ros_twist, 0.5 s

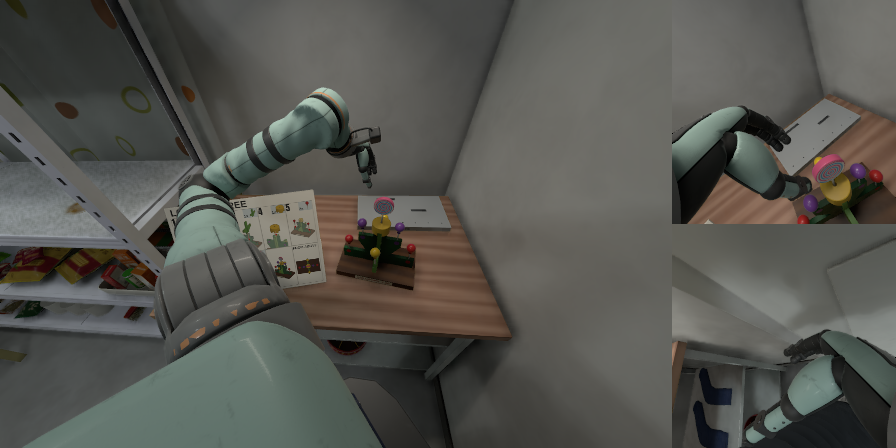R 167 -224 55, 44 86 -27, 55 -50 -67, 81, tips 13 -10 103, 18 89 104, 3 90 105. L 381 411 347, 24 -28 -93, -75 -66 0, 43, tips 13 -11 105, 17 -67 106, 4 -68 105. Base. Head 56 42. Camera 70 70 638, 37 61 -70, 83 -56 -5

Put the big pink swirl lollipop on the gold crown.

right_twist: {linear: {x: -0.001, y: 0.000, z: 0.000}, angular: {x: 0.00, y: 0.00, z: 0.00}}
right_gripper: {position: 0.081}
right_thumb: {thumb_x: 0.000, thumb_y: 0.000, thumb_z: 0.000}
right_index: {index_x: 0.000, index_y: 0.000, index_z: 0.000}
right_middle: {middle_x: 0.000, middle_y: 0.000, middle_z: 0.000}
left_twist: {linear: {x: -0.018, y: 0.004, z: 0.033}, angular: {x: 0.00, y: 0.00, z: 0.00}}
left_gripper: {position: 0.044}
left_thumb: {thumb_x: 0.000, thumb_y: 0.000, thumb_z: 0.000}
left_index: {index_x: 0.000, index_y: 0.000, index_z: 0.000}
left_middle: {middle_x: 0.000, middle_y: 0.000, middle_z: 0.000}
cmd_vel: {linear: {x: 0.000, y: 0.000}, angular: {z: 0.000}}
head: {pan: 0.00, tilt: 0.00}
